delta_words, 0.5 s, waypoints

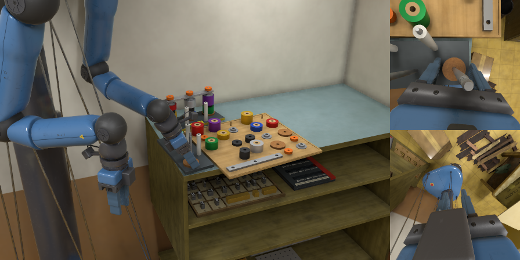R -203 684 915, 0 100 0, -35 0 -94, 30. L -20 776 1297, 46 88 12, 25 0 -97, 67. Base. Camera 808, -1 46 89, 100 1 0

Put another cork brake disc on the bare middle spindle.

L right 11 up 79 away 7 ccw 1 B500500500
